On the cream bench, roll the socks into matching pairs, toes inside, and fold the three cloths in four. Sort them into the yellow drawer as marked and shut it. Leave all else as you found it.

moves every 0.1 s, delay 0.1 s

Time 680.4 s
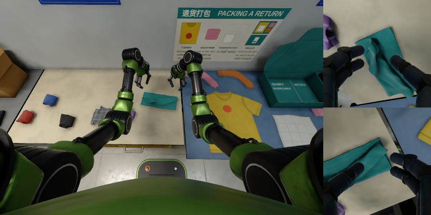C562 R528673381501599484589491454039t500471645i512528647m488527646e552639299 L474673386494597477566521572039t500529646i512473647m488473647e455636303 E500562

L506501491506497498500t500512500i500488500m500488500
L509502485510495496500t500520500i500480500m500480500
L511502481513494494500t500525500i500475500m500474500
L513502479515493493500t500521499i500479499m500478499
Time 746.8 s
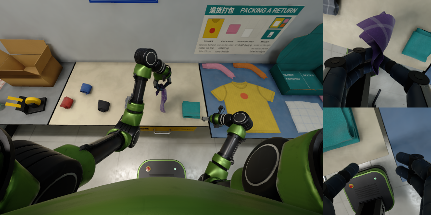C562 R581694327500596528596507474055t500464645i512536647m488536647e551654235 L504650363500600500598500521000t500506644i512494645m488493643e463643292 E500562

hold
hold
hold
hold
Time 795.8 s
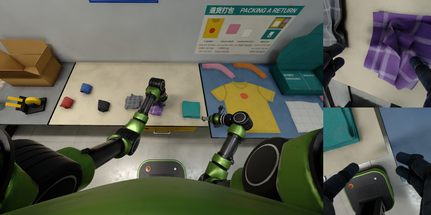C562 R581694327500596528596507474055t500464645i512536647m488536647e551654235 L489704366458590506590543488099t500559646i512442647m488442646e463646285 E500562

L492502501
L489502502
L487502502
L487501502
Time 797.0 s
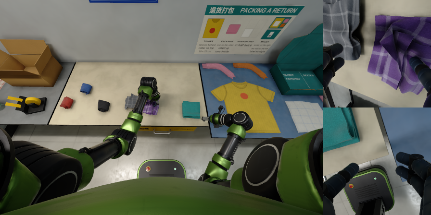C562 R581694327500596528596507474055t500464645i512536647m488536647e551654235 L477704368459591506590542487100t500559646i512442647m488442646e459647284 E500562

L487497502500500498500
L487498502500500498500
L486499502500500497500
L486500502500500497500
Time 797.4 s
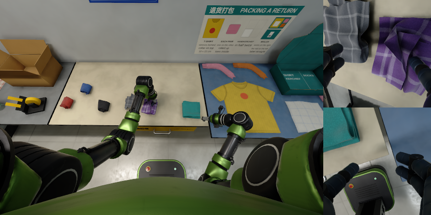C562 R581694327500596528596507474055t500464645i512536647m488536647e551654235 L473703369461592506591539487100t500559646i512442647m488442646e457647284 E500562

L486500502500500497500
L486500502499500497500
L487497502499500497500
L488495502499500496500
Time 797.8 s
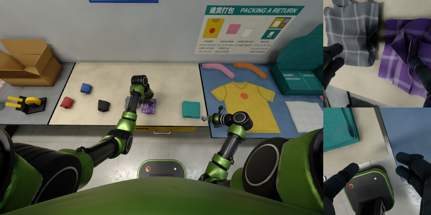C562 R581694327500596528596507474055t500464645i512536647m488536647e551654235 L468704370465594505593535487100t500559646i512442647m488442646e455647285 E500562

L489492501500500496500
L490490501500500496500
L491488500500500496500
L492488500499500496500
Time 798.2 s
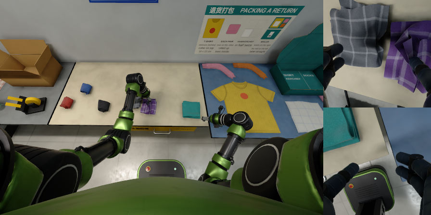C562 R581694327500596528596507474055t500464645i512536647m488536647e551654235 L464701371470595505594531487100t500559646i512442647m488442646e453647285 E500562

L492488501499500496500
L493489501499500496500
L493490501
L495492500500500498500
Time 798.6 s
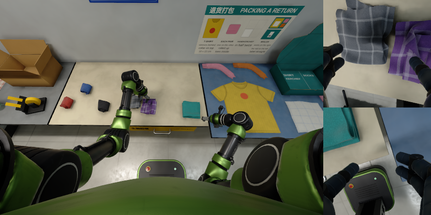C562 R581694327500596528596507474055t500464645i512536647m488536647e551654235 L462697372474597504596526487100t500559646i512442647m488442646e452647286 E500562

hold
hold
L499499499
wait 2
L502500499500499499500t500492500i500509500m500509500
L504501498t500488500i500512500m500512500
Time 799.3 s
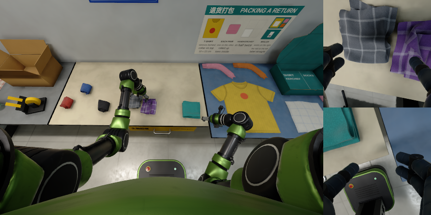C562 R581694327500596528596507474055t500464645i512536647m488536647e551654235 L461696372475597504596525487100t500559646i512442647m488442646e451647286 E500562

L506502497i500512500m500512500
L508503496500500498500t500489500i500512500m500512500
L510503496t500488500i500512500m500512500
L510504496500500498500t500488500i500512500m500512500
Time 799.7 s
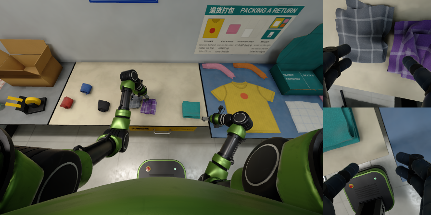C562 R581694327500596528596507474055t500464645i512536647m488536647e551654235 L463696371477597503596524487075t500547646i512455647m488455646e451647286 E500562

L510504496500500498500t500488500i500512500m500512500
L509504496500499498500t500488500i500512500m500512500
L509504496500499498500t500488500i500512500m500512500
L510504496500499498500t500487500i500512500m500512500
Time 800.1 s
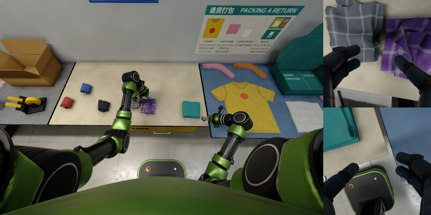C562 R581694327500596528596507474055t500464645i512536647m488536647e551654235 L466698370479598503597521488047t500532646i512469647m488469647e452647285 E500562

L510503496499500498500t500498499i500502500m500501500
L510503496500500498500t500493498i500505499m500505499
L510503496500500498500t500499500i500501500m500501500
L510504496500499498500t500493499i500506499m500506499
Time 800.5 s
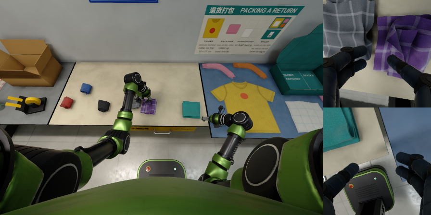C562 R581694327500596528596507474055t500464645i512536647m488536647e551654235 L470699369481598502597519488029t500523645i512477647m488477646e452648284 E500562

L510504496500499498500t500489497i500508498m500508498
L509504496500500498500t500500501i500501500m500500501
L509504496500500497500t500496499i500503499m500503499
L510503496t500505502i500498501m500499501
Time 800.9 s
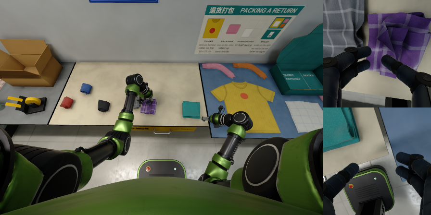C562 R581694327500596528596507474055t500464645i512536647m488536647e551654235 L474701368483599502598517489014t500514643i512484645m488483645e453648283 E500562

L510503496500499498500i500499501
L510504496500499498500
L509504496
L509504496500500498500
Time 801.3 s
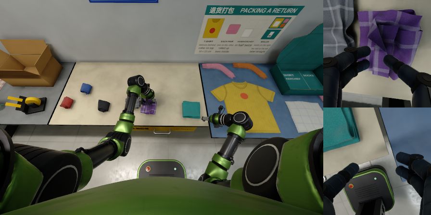C562 R581694327500596528596507474055t500464645i512536647m488536647e551654235 L477702367486599502598514489020t500519645i512482646m488482646e454648282 E500562

L510504496500500498500
L510504496500500497500
L510503496
L509503496500500498500
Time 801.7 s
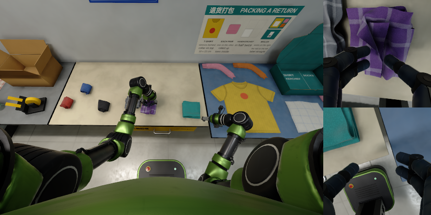C562 R581694327500596528596507474055t500464645i512536647m488536647e551654235 L481704366488599502599512490020t500519645i512482646m488482646e454649282 E500562

L508503497
L506502497500499498500
hold
hold
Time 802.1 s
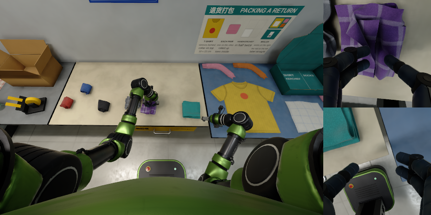C562 R581694327500596528596507474055t500464645i512536647m488536647e551654235 L484705365490600501599510490020t500519645i512482646m488482646e455649281 E500562

L500500499500500500500
hold
hold
L500503500
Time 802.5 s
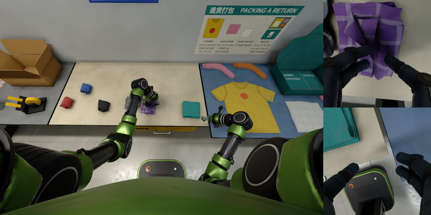C562 R581694327500596528596507474055t500464645i512536647m488536647e551654235 L484706364491600501599509490020t500519645i512482646m488482646e455649281 E500562

L500506500
L500509499
L499509499
L499510499
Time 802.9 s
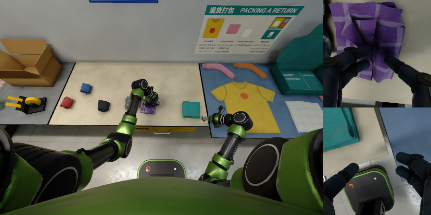C562 R581694327500596528596507474055t500464645i512536647m488536647e551654235 L484708365491600501599509490020t500519645i512482646m488482646e455649281 E500562

L499509499
L500506499
L500503499
hold
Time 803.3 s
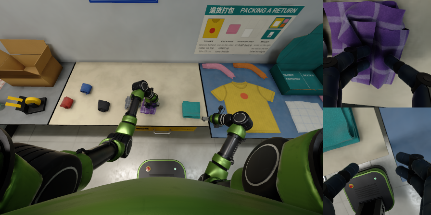C562 R581694327500596528596507474055t500464645i512536647m488536647e551654235 L484711365491600501599509490020t500519645i512482646m488482646e455649281 E500562

hold
hold
hold
L499500499
hold
L499501499
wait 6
L500501499t500510500i500491500m500491500
L501501499499500499500t500522500i500483500m500482500
L503500499t500534499i500476500m500475500
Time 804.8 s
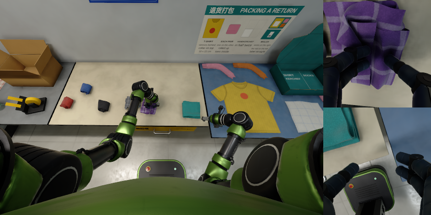C562 R581694327500596528596507474055t500464645i512536647m488536647e551654236 L484711365491600501599509490022t500520645i512480647m488481646e455649281 E500562

L503501498499501498500t500541497i500474500m500474500
L504502498t500535496
L503501498500500499500t500524496
L504500499
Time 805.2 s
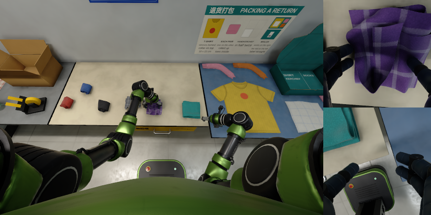C562 R581694327500596528596507474055t500464645i512536647m488536647e551654236 L485712365493600500599507489089t500560643i512453647m488453647e455648282 E500562

L504500499500500499500t500503499m500498500
L504500499t500489503
L503500499t500483504
L503501499t500484504
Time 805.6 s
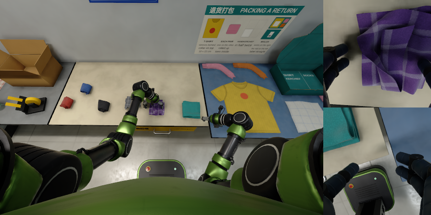C562 R581694327500596528596507474055t500464645i512536647m488536647e551654235 L487712364494600500599506490102t500569642i512450647m488449647e455648282 E500562

L503502499500500499500t500487503
L503502498t500490502
L503502498t500491501
L503502498t500492501
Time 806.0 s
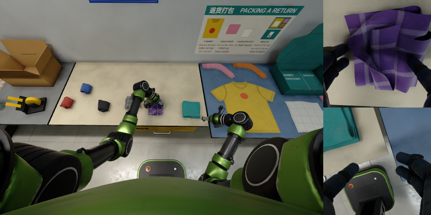C562 R581694327500596528596507474055t500464645i512536647m488536647e551654236 L488712365496600500599504489088t500554645i512449647m488449647e455648282 E500562

L503502498
L502502498
L502502498500500500500t500497500
L503502498t500499500
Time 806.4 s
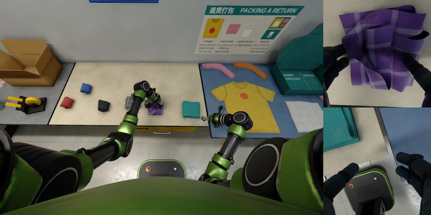C562 R581694327500596528596507474055t500464645i512536647m488536647e551654236 L490712364497600500599503489082t500549646i512449647m488449647e455648282 E500562

L503501498
L504501498t500502500
L504501498t500503500
Lt500504500
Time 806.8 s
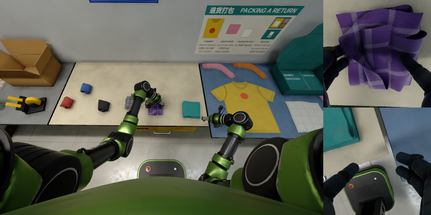C562 R581694327500596528596507474055t500464645i512536647m488536647e551654236 L491712364497600500599503489080t500547646i512449647m488449647e456648282 E500562

L502501498t500504500
L502501498t500504500
Lt500504500
hold
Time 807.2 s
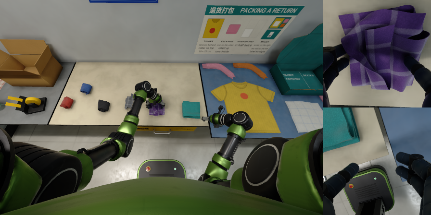C562 R581694327500596528596507474055t500464645i512536647m488536647e551654236 L492712364497600500599503489084t500550646i512449647m488449647e456648282 E500562

Lt500503500
hold
hold
L501495499501500503500t500492500i500508500m500508500
L503489498501499505500t500489500i500512500m500512500
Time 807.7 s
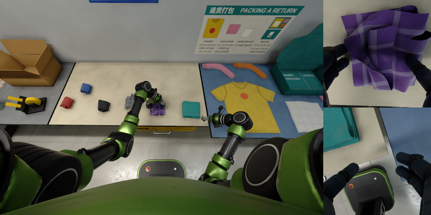C562 R581694327500596528596507474055t500464645i512536647m488536647e551654236 L492712364497600500599503489087t500553646i512450647m488449647e456648282 E500562

L505483498501499508500t500489500i500512500m500512500
L506480498501500510500t500488500i500512500m500512500
L506480499501500511500t500488500i500512500m500512500
L506483499501500511500t500488500i500512500m500512500
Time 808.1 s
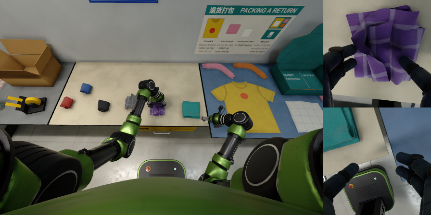C562 R581694327500596528596507474055t500464645i512536647m488536647e551654235 L494706363487599501599513490059t500540646i512463647m488463647e458648282 E500562

L505488499t500488500i500512500m500512500
L504494499t500488500i500512500m500512500
L503499499500500501500t500494500i500503500m500504500
L503500499t500493498i500505499m500505499
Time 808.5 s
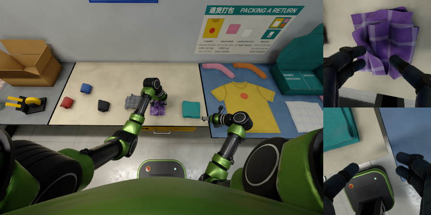C562 R581694327500596528596507474055t500464645i512536647m488536647e551654235 L495702363479598502597521490031t500525646i512477647m488477647e460647283 E500562

L503501498t500496500i500504500m500503500
L503500498t500496499i500504499m500503499
L503501498t500492497i500507498m500507498
L503500499t500499500i500501500m500501500
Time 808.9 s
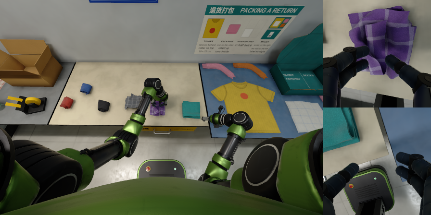C562 R581694327500596528596507474055t500464645i512536647m488536647e551654235 L497703363479598502597521490022t500520645i512481646m488480646e461647283 E500562

L504500499t500495499i500504499m500504499
L504500499t500502502i500499501m500499501
L504500499t500498500i500502500m500502500
L503500499t500503501i500498501m500499501
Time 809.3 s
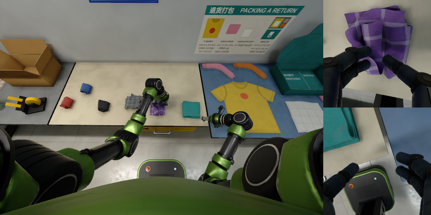C562 R581694327500596528596507474055t500464645i512536647m488536647e551654235 L498703363479598502597521490016t500517644i512484646m488483646e461647283 E500562

L503500499t500502501m500499501
L503500499
L503500499
L503500499
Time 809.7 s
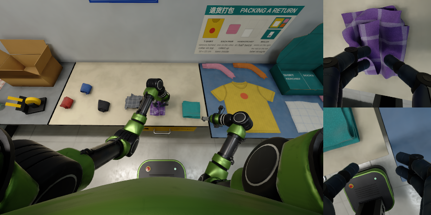C562 R581694327500596528596507474055t500464645i512536647m488536647e551654235 L499703363479598502597521490020t500519646i512482646m488482647e462647283 E500562

L503500498
L503500498
hold
hold
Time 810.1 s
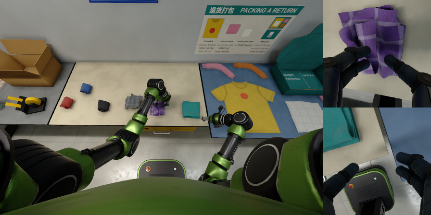C562 R581694327500596528596507474055t500464645i512536647m488536647e551654235 L501704363479598502597521490020t500519646i512482646m488482647e462647283 E500562

hold
L500501500500500499500
L500503500500500497500
L500506500500500495500
L500509499500500494500
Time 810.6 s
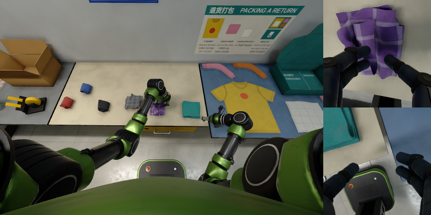C562 R581694327500596528596507474055t500464645i512536647m488536647e551654235 L501704363481598502598519490020t500519646i512482646m488482647e462647283 E500562

L500510499500500493500
L500511499499500493500
L499511499499500494500
L499511499500500495500
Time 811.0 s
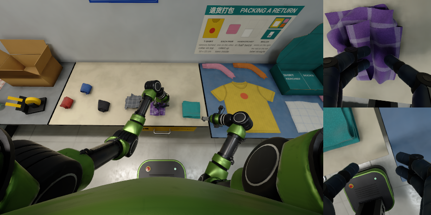C562 R581694327500596528596507474055t500464645i512536647m488536647e551654235 L501708363489599501599511490020t500519646i512482646m488482647e461647283 E500562

L499509499500500496500
L499507499500500497500
hold
hold
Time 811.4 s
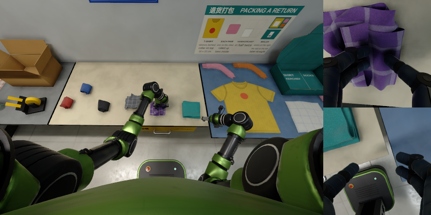C562 R581694327500596528596507474055t500464645i512536647m488536647e551654235 L501711363493600501599507490020t500519645i512482646m488482647e460647283 E500562

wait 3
L500501499
hold
Lt500501500
hold
hold
L499500499
Lt500502501
hold
hold
L499501499t500511501i500491500m500491500
L497501499500500499500t500522500i500483500m500483500
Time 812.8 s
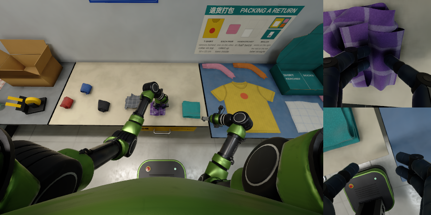C562 R581694327500596528596507474055t500464645i512536647m488536647e551654236 L501711363494600501599506490020t500519645i512482646m488482647e460647283 E500562

L496501499500500498500t500534498i500476500m500476500
L495501499t500542496i500473500m500473500
L496501499t500542493i500475500m500475500
L496500500t500532493
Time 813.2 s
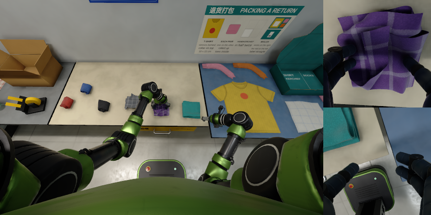C562 R581694327500596528596507474055t500464645i512536647m488536647e551654236 L500712363496600501599504490082t500555644i512456647m488456647e459648282 E500562

L496499500t500516496
L496499500500500499500t500491504
L495500500t500482507
L495501500t500483506i500499500
